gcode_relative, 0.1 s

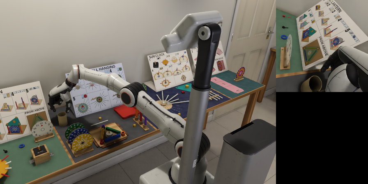R 846 332 108, 1 -1 -100, 64 77 0, 38, tips 21 25 177, 22 107 178, 9 62 105, -14 57 94, -30 55 85. Base. Camera -440 625 923, 73 -49 -48, -55 -84 2

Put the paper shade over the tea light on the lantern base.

G91 G1 X0.7 Y-0.1 Z-6.8 A0.0 B0.0 C0.0 S38.1
